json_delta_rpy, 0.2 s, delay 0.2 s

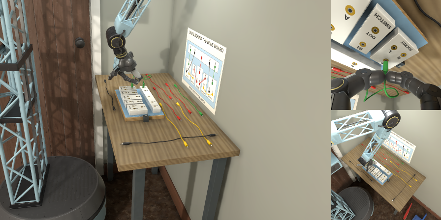R 453 36 83, 33 32 -89, -70 72 0, 0, tips 0 -14 158, 30 125 157, 0 9 160, -30 123 159. Camera 265 -1342 616, 24 86 -44, 97 -23 8

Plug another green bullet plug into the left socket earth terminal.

{"arm": {"position": {"x": 0.2, "y": 0.1, "z": -5.3}, "thumb": {"thumb_x": 0.0, "thumb_y": 1.9, "thumb_z": -3.5}, "index": {"index_x": 0.0, "index_y": -2.8, "index_z": 2.4}, "middle": {"middle_x": 0.0, "middle_y": -9.3, "middle_z": -6.3}, "ring": {"ring_x": 0.0, "ring_y": -2.0, "ring_z": 2.4}}}
